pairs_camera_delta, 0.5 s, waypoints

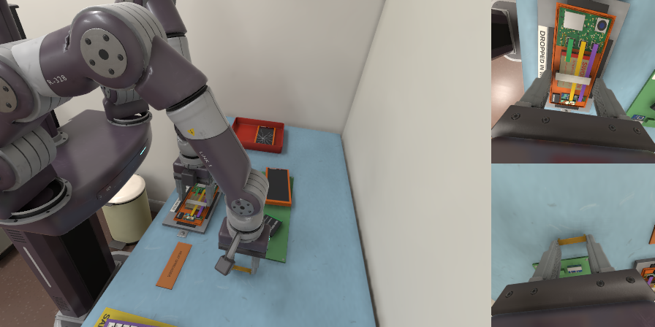R -6 221 576, -4 77 63, -98 -16 14, 43. L -138 94 721, -7 81 58, 98 18 -13, 69. Base. Camera 540, 7 -82 -57

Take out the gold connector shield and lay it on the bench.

R: position x=-1 y=+10 z=+7 rotation rx=-0.5 ry=-0.1 rz=+0.1 grip=-10 | L: position x=+0 y=+10 z=+7 rotation rx=-0.1 ry=+0.0 rz=+0.0 | base forward=+0 left=+0 turn_left=+0.0
